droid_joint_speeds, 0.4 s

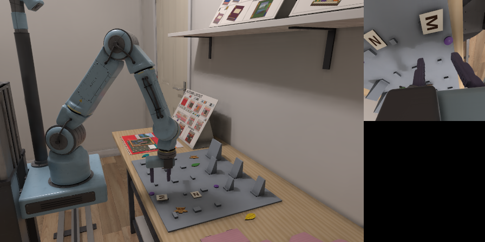R joints 25 30 -7 129 3 26 55, 395 -194 65, -1 1 -100, -98 20 1, 49. Torso joints 500. Base. Camera 114 -1023 541, 37 89 -28, 93 -38 0

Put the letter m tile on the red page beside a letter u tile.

[0.26, 0.10, 0.00, -0.09, 0.00, -0.02, -0.21, 0.31, 0.000, 0.000, 0.000, 0.000]
